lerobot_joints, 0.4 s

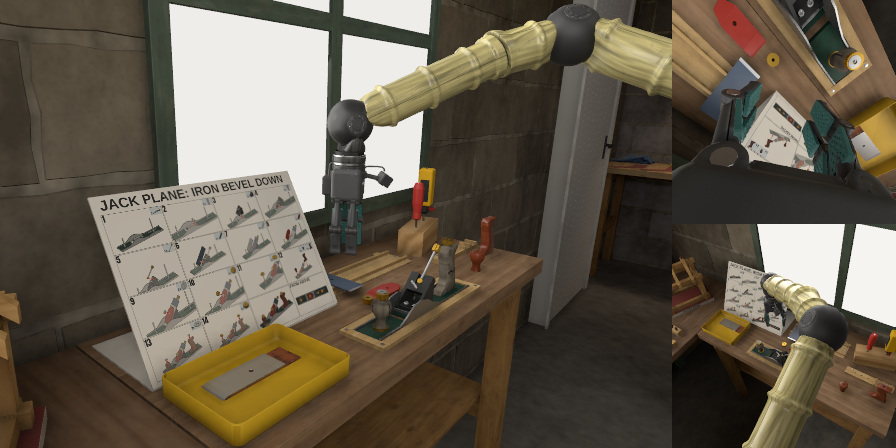R joints 117 28 40 74 -54 -66 26, 911 -266 145, 0 1 -100, -1 100 1, 66. Torso joints 680. Base. Camera 773 658 426, 16 -95 -26, -98 -18 3
{"j1.pos": 116.7, "j2.pos": 28.2, "j3.pos": 40.5, "j4.pos": 74.0, "j5.pos": -53.9, "j6.pos": -65.7, "j7.pos": 26.4, "grip.pos": 59, "t1.pos": 679.9, "forward.pos": 0.0, "left.pos": 0.0, "turn_left.pos": 0.0}

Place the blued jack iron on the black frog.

{"j1.pos": 116.5, "j2.pos": 30.7, "j3.pos": 36.5, "j4.pos": 69.7, "j5.pos": -51.7, "j6.pos": -66.0, "j7.pos": 38.3, "grip.pos": 59, "t1.pos": 679.5, "forward.pos": -0.1, "left.pos": 0.0, "turn_left.pos": 0.0}
